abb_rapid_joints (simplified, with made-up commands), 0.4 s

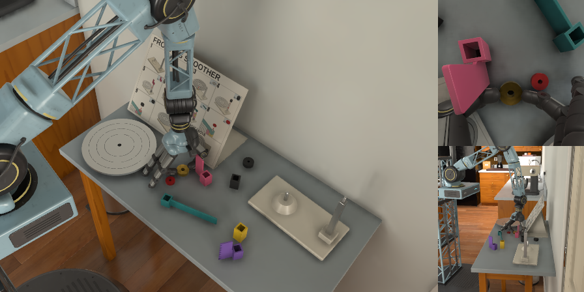R joints 3 56 13 116 -56 25 -106, 576 21 805, -9 -18 -98, -96 27 4, 36, tips 0 -31 157, 30 116 164, 0 28 159, -30 119 162. Torso joints 639. Base. Camera 16 -740 2026, 45 48 -76, 77 -64 6
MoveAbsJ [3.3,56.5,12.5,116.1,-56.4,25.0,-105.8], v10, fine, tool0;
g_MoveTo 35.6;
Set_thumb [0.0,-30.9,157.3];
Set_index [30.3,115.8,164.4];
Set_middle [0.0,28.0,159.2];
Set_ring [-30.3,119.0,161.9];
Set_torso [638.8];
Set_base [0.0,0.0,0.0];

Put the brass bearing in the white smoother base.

MoveAbsJ [3.8,54.5,13.0,117.7,-56.0,25.4,-106.0], v50, fine, tool0;
g_MoveTo 20.7;
Set_thumb [0.0,-25.9,155.5];
Set_index [30.3,103.8,172.3];
Set_middle [0.0,20.1,156.3];
Set_ring [-30.3,107.1,169.9];
Set_base [-0.2,0.0,0.0];
